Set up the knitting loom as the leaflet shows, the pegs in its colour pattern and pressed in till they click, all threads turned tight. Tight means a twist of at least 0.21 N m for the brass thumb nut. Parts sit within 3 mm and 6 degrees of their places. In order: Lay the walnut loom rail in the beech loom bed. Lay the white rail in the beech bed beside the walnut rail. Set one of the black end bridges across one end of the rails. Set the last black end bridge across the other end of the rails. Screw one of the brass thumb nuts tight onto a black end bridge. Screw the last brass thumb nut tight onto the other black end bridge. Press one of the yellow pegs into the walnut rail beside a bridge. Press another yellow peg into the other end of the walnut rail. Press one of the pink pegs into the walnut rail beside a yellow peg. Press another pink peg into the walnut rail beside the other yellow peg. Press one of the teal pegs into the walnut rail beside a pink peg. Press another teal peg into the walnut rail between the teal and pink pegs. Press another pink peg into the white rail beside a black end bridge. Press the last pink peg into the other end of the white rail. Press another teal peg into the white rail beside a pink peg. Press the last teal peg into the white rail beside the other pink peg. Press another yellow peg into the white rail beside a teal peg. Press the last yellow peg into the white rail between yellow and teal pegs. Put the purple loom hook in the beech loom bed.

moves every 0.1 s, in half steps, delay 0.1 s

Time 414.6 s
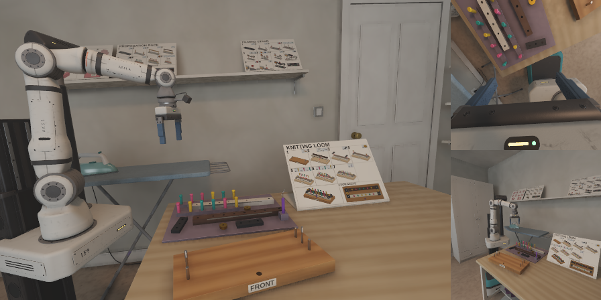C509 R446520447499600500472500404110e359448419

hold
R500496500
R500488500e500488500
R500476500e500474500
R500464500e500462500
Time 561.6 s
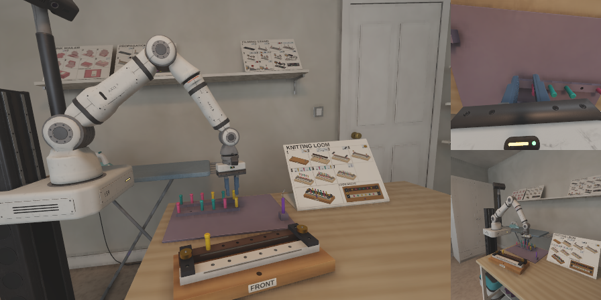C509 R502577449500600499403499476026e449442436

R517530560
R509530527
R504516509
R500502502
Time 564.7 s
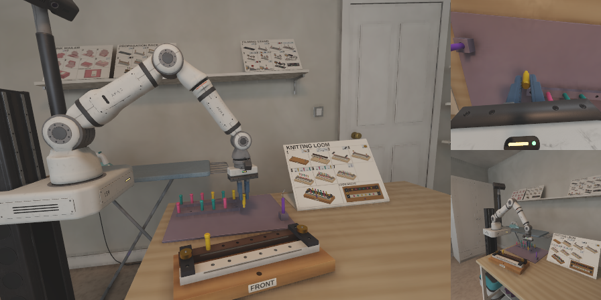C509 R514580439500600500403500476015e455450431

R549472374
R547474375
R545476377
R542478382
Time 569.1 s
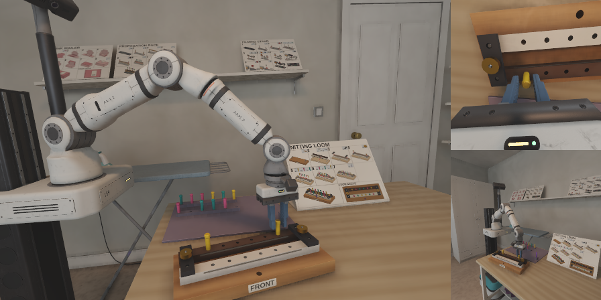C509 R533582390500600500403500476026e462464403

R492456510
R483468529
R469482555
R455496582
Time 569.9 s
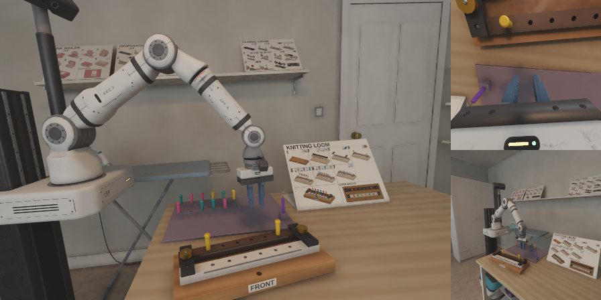C509 R519575415500600500403500476026e456449415

R437506611
R438508613
R438508613
R439508608
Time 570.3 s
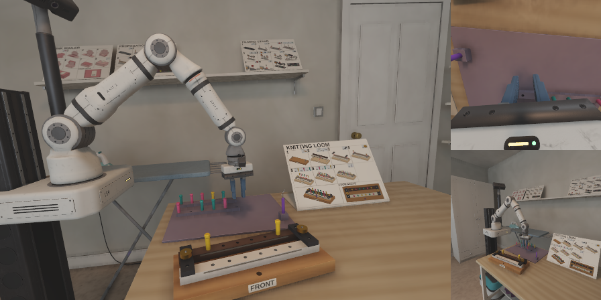C509 R506577438500600499403500476026e451443429

R441512601
R451518584
R469528555
R485530529
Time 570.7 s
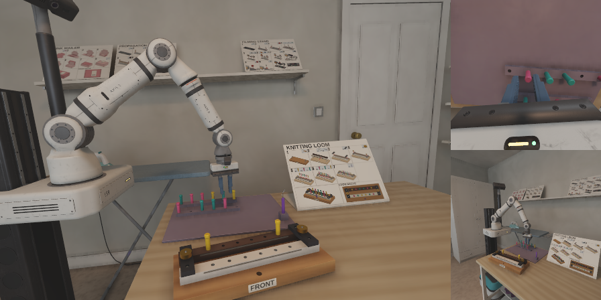C509 R494580458500600499403500476026e447442442

R494520510
hold
hold
hold
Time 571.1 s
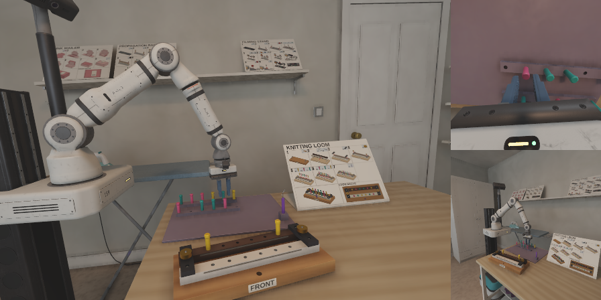C509 R493583460500600500403500476026e448444445

hold
R500516500
R500534500
R500542500
R500536500
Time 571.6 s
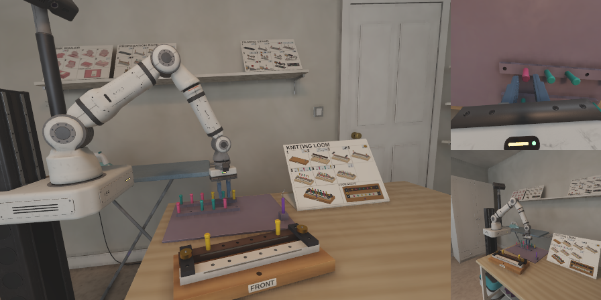C509 R493587460500600500403499476026e450447446

R500520498
R500508500
R500500500
R498500500500500500475
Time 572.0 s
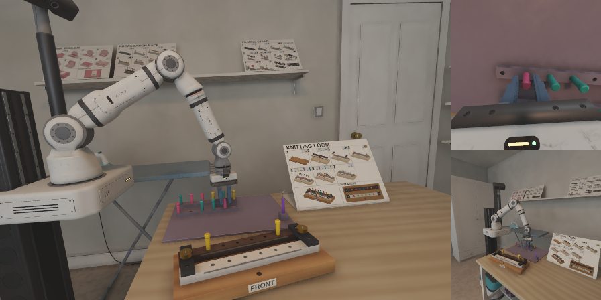C509 R493592460500600500403500476026e452450446

hold
hold
hold
hold
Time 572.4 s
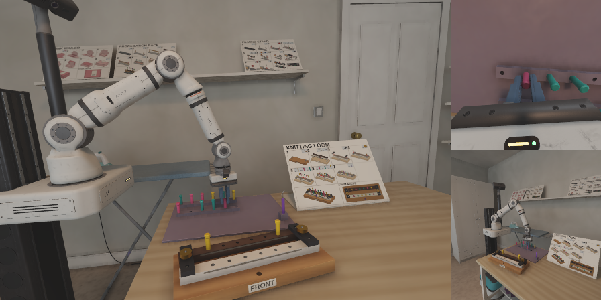C509 R493592460500600500403500476015e452450446

hold
R500480500
R501460496
R500458475
R498468451
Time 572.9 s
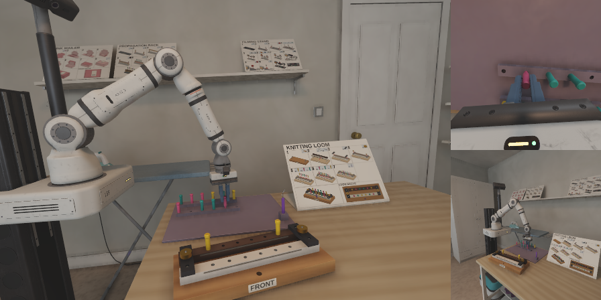C509 R493588459500600500403500476015e450447446

R499476422
R499478399
R496478387
R498478385
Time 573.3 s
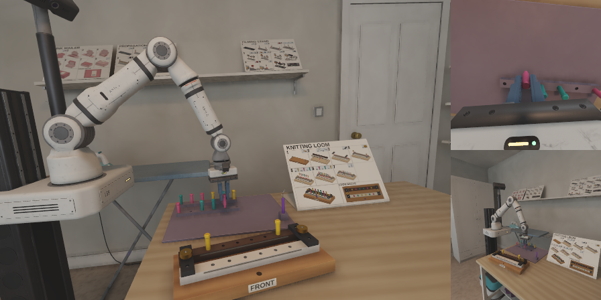C509 R493582445500600500403500476015e449442436

R496478386
R498478385
R498478385
R498480385
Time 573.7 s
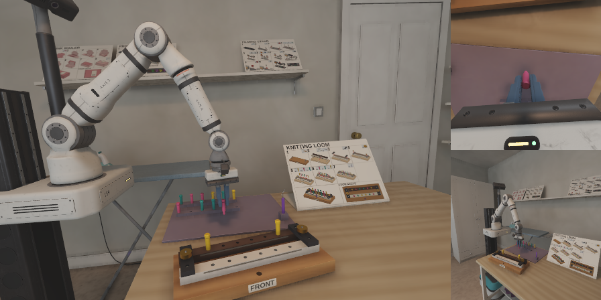C509 R492577421500600500403500476015e447437420

R498478385
R498478387
R497482389
R497490398
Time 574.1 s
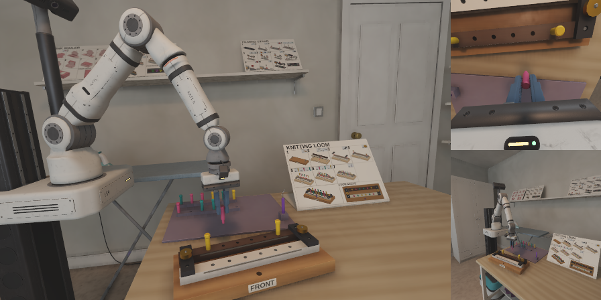C509 R492573397500600500403500476015e444435406

R499506424
R499522455
R499520482
hold
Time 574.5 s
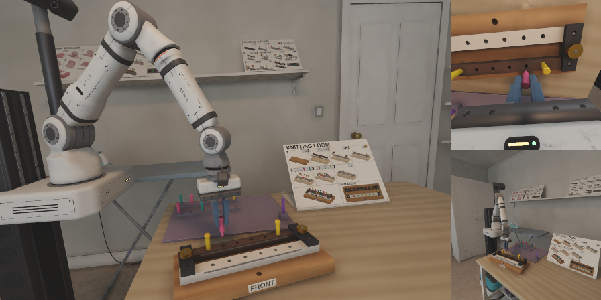C509 R492574380500600500403500476015e443437396

R500500500
hold
R500502500
R500506500
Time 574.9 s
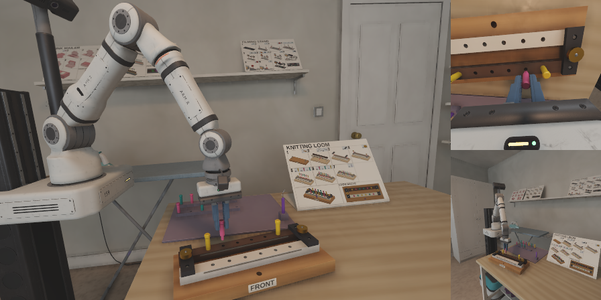C509 R492575380500600500403500476015e444438396

R500512500
R500520500
R500522500
R500518500
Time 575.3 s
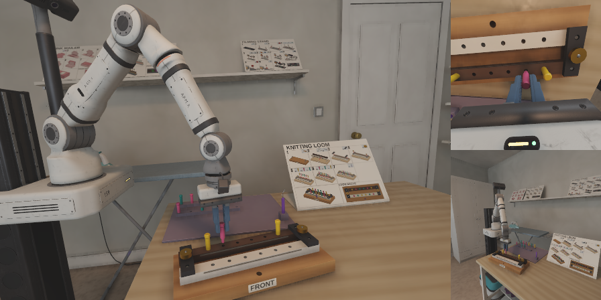C509 R492577380500600500403500476015e445440395

R500514500
R500510500
R500504500
hold
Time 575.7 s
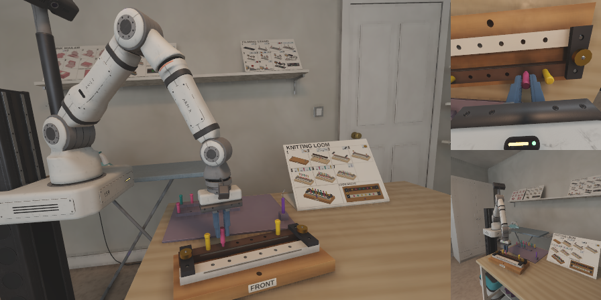C509 R492580380500600500403500476015e447442395

hold
R500510500
R500516500
R500520500
R500520500
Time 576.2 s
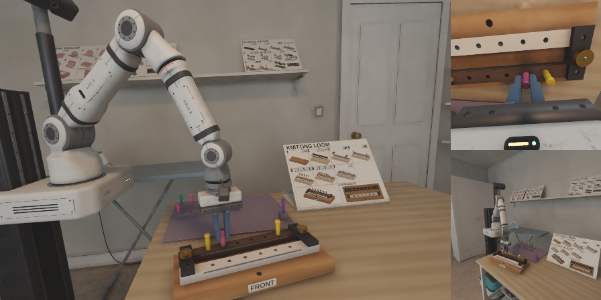C509 R492582380500600500403500476015e447442395

R500520500
R500518500500500500500
hold
R500516500
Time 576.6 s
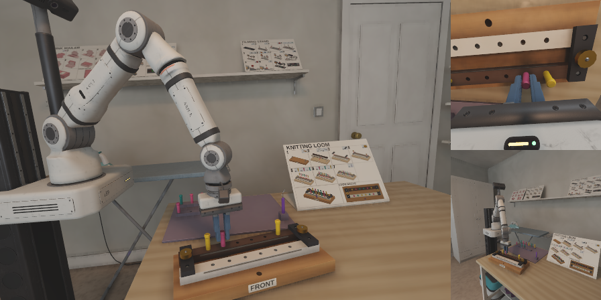C509 R492583380500600500403500476015e448443394

R500510500
R500504500
hold
hold
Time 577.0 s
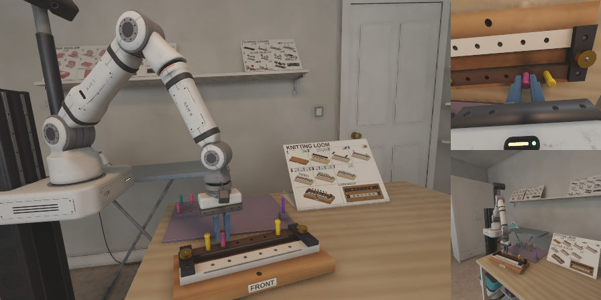C509 R492583380500600500403500476015e448443394

R500500500
hold
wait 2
R500500500500500500511
hold
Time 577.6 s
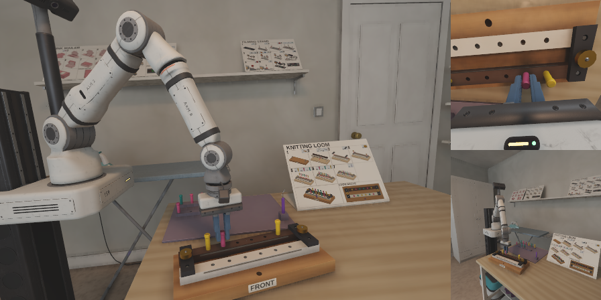C509 R492583380500600500403500476015e448443394

hold
hold
R500498500
R500482500
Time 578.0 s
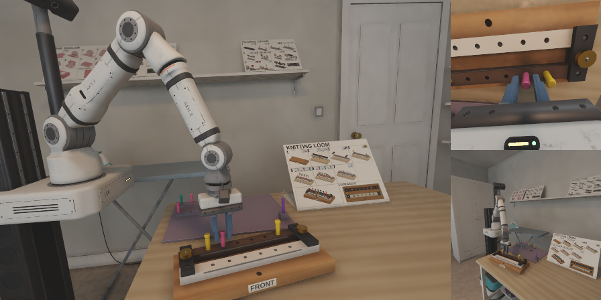C509 R492583380500600500403500476026e448443394

R499462502
R488454517
R474460537
R457476567
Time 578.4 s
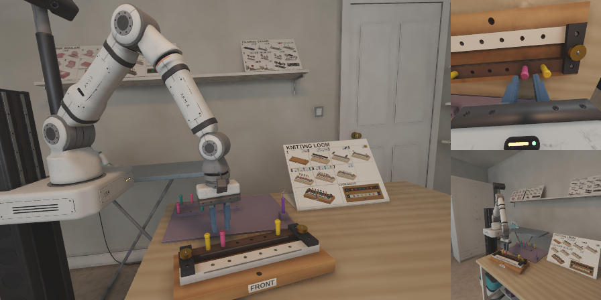C509 R490576382500600500403500476026e444439396

R443494593
R432506608
R429508611
R429508611
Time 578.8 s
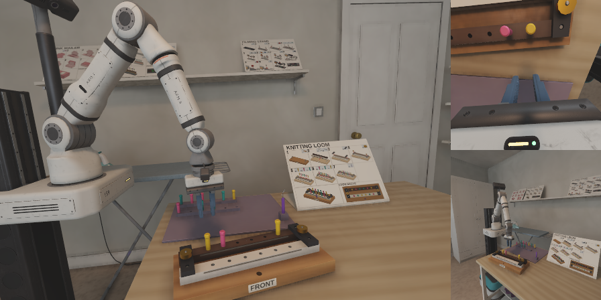C509 R478575401500600499403500476026e440432406

R427508613
R428508615
R427508613
R429506613
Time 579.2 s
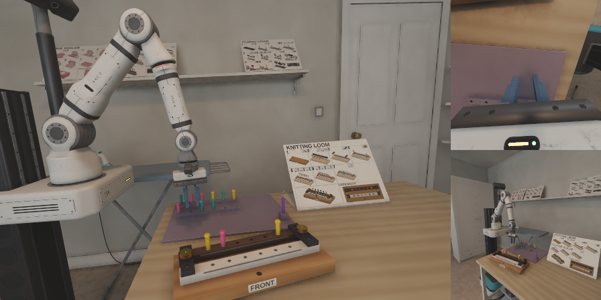C509 R463576425500600499403500476026e438428422

R429506613
R432510608
R435516601
R453524576
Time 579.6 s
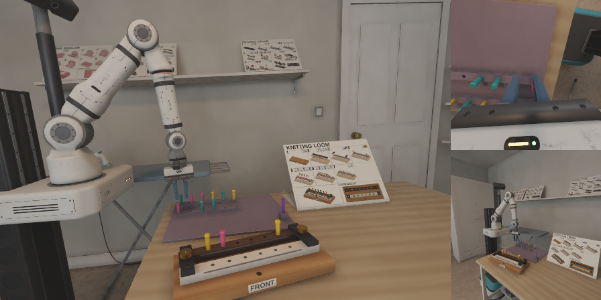C509 R449578447500600499403500476026e433427440

R472534546502500500500
R488528519
hold
hold
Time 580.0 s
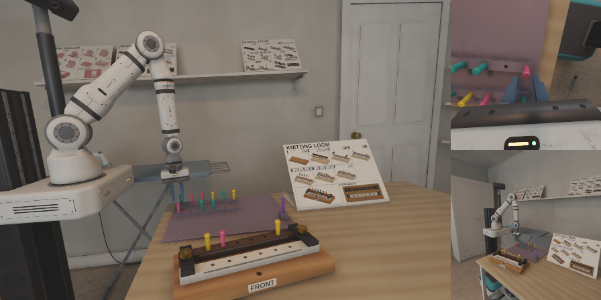C509 R444583456500600500403500476026e434431451

hold
R501518498
R500536494
R501542496
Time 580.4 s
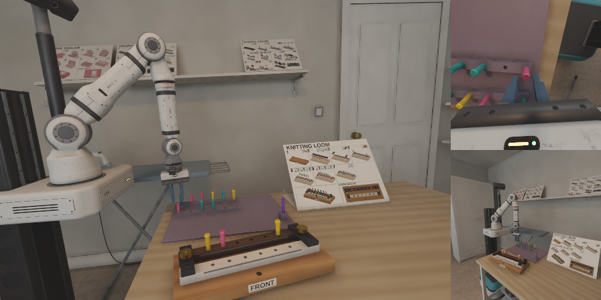C509 R443585456500600500403500476026e435433452

R500536498
R498522500
hold
hold
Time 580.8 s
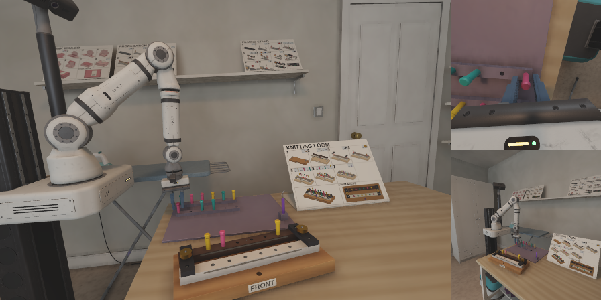C509 R443592455500600500403500476026e440440454

R500498500500500500475
hold
hold
hold
hold
